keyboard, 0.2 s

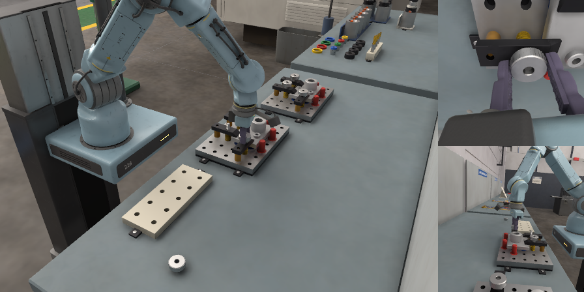R 74 577 901, 1 100 0, 32 -1 95, 35. Base. Camera 667, 0 56 83, 100 0 0

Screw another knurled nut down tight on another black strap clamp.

> a3 f1 w2 e11 x35
